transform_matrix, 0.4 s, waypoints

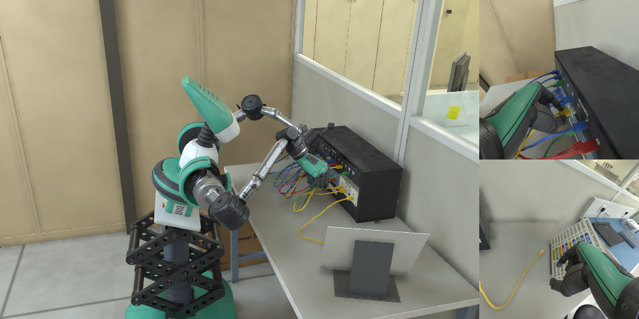R 484 -345 1049, 13 15 -98, 77 -64 0, 15, tips 15 26 125, 15 68 126, 6 44 74, -10 40 66, -21 39 60. L 656 110 953, 55 11 -83, 13 -99 -5, 2, tips 15 -34 124, 16 -57 126, 7 -45 63, -10 -43 56, -22 -42 51. Base. Camera 18 -1687 1776, 13 90 -41, 99 -14 0
right matrix: 0.630 0.766 0.128 0.484 0.750 -0.643 0.153 -0.345 0.200 0.000 -0.980 1.049; gripper: 0.015; thumb: 0.015 0.026 0.125; index: 0.015 0.068 0.126; middle: 0.006 0.044 0.074; ring: -0.010 0.040 0.066; little: -0.021 0.039 0.060
left matrix: 0.824 0.127 0.553 0.656 0.077 -0.991 0.113 0.110 0.562 -0.050 -0.826 0.953; gripper: 0.002; thumb: 0.015 -0.034 0.124; index: 0.016 -0.057 0.126; middle: 0.007 -0.045 0.063; ring: -0.010 -0.043 0.056; little: -0.022 -0.042 0.051
base: 0.000 0.000 0.000

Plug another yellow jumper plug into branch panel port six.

right thumb: 0.015 0.026 0.124; little: -0.021 0.039 0.059
left matrix: 0.823 0.132 0.552 0.658 0.088 -0.991 0.105 0.109 0.561 -0.038 -0.827 0.954; gripper: 0.000; thumb: 0.016 -0.057 0.115; index: 0.021 -0.032 0.114; ring: -0.011 -0.043 0.056
